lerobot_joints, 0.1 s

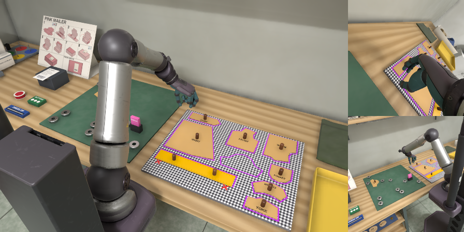R joints -15 33 -3 88 -41 60 103, 595 12 83, 0 0 -100, 36 -93 0, 31, tips 15 24 124, 24 70 126, 6 70 125, -10 40 66, -21 39 59. Torso joints 562. Base. Camera -260 -371 746, 70 36 -61, 45 -89 -1
{"j1.pos": -15.4, "j2.pos": 33.1, "j3.pos": -3.2, "j4.pos": 87.7, "j5.pos": -41.0, "j6.pos": 60.4, "j7.pos": 103.1, "grip.pos": 32, "thumb_x.pos": 14.5, "thumb_y.pos": 24.0, "thumb_z.pos": 124.4, "index_x.pos": 23.9, "index_y.pos": 69.7, "index_z.pos": 125.5, "middle_x.pos": 5.9, "middle_y.pos": 70.0, "middle_z.pos": 125.1, "ring_x.pos": -9.6, "ring_y.pos": 39.9, "ring_z.pos": 65.8, "little_x.pos": -21.2, "little_y.pos": 39.1, "little_z.pos": 59.5, "t1.pos": 562.0, "forward.pos": 0.0, "left.pos": 0.0, "turn_left.pos": 0.0}

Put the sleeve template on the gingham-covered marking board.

{"j1.pos": -21.9, "j2.pos": 34.4, "j3.pos": -0.1, "j4.pos": 85.5, "j5.pos": -42.6, "j6.pos": 60.1, "j7.pos": 101.3, "grip.pos": 32, "thumb_x.pos": 14.7, "thumb_y.pos": 23.9, "thumb_z.pos": 124.4, "index_x.pos": 23.9, "index_y.pos": 69.8, "index_z.pos": 125.5, "middle_x.pos": 5.9, "middle_y.pos": 70.0, "middle_z.pos": 125.1, "ring_x.pos": -9.6, "ring_y.pos": 40.0, "ring_z.pos": 65.5, "little_x.pos": -20.9, "little_y.pos": 39.1, "little_z.pos": 59.0, "t1.pos": 562.0, "forward.pos": -0.1, "left.pos": 0.2, "turn_left.pos": 0.0}
